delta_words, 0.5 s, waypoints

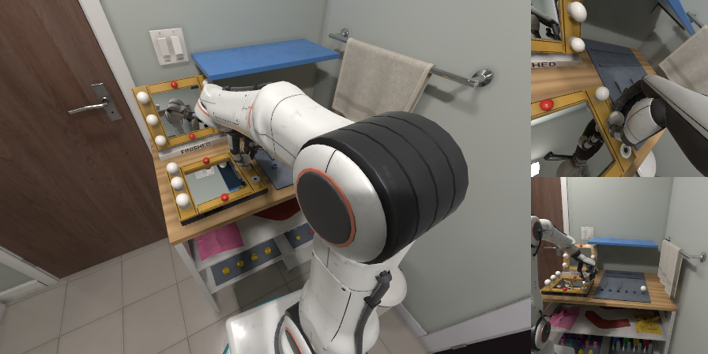R -72 496 596, -1 100 0, 46 1 89, 30, tips 22 40 176, 34 92 178, 9 90 178, -15 61 79, -31 59 72. Base. Head -20 45. Camera 584, 0 71 71, 100 0 0

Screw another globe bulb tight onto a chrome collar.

R away 1 cw 37 tipright 1 open 3t500498500i500501500m500502500r500500500l501500501 B500500500 E500500
